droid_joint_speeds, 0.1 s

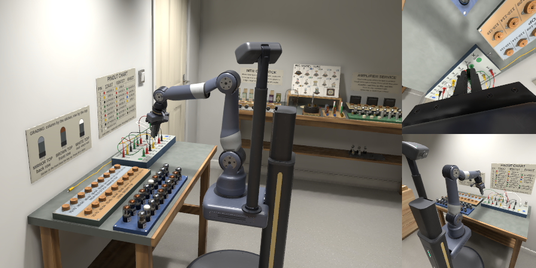R joints 5 11 89 -8 66 28, 477 -62 194, 24 -15 -96, 50 87 -1, 10. Torso joints 378. Base. Camera -168 1675 767, 21 -93 -29, -97 -23 3

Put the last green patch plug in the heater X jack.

[-0.32, 0.11, 0.45, -0.71, -1.07, 0.84, 1.00, 0.000, 0.000, 0.000, 0.00]
